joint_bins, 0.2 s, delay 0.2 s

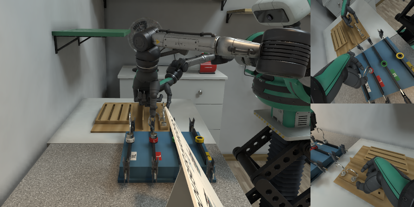R joints 71 73 -75 121 76 -37 54, 476 -136 76, -7 57 -82, 99 12 0, 20, tips 15 23 124, 15 72 125, 6 43 74, -10 40 66, -21 39 59. L joints 114 42 -103 80 117 -82 -50, 526 190 159, -5 35 -94, -6 93 35, 12, tips 14 -28 124, 15 -65 125, 6 -43 75, -10 -40 66, -22 -39 60. Torso joints 273. Base. Camera 553 927 421, -4 -95 -30, -100 4 2

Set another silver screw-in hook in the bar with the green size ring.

128 128 128 128 128 128 128 52 128 128 128 128 128 128 128 128 128 128 128 128 128 128 128 144 130 113 140 111 135 227 40 128 128 128 128 128 128 128 128 128 128 128 128 128 128 128 128 128 128 128
